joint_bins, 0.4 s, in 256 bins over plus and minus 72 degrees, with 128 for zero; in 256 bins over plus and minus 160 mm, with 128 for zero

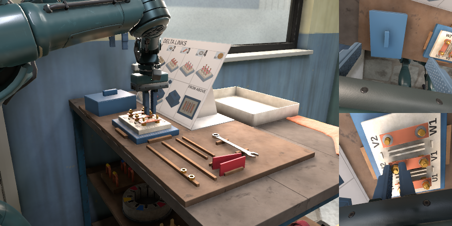R joints 101 -6 -115 64 -67 72 155, 495 72 77, 0 1 -100, -100 1 0, 13. L joints 108 52 -89 83 -81 107 -147, 498 321 266, 0 0 -100, 0 -100 0, 110. Torso joints 386. Base. Camera 79 -711 355, 50 81 -31, 85 -53 0

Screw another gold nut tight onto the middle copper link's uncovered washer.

128 128 128 128 128 128 134 64 128 128 128 128 128 128 128 255 128 128 128 128
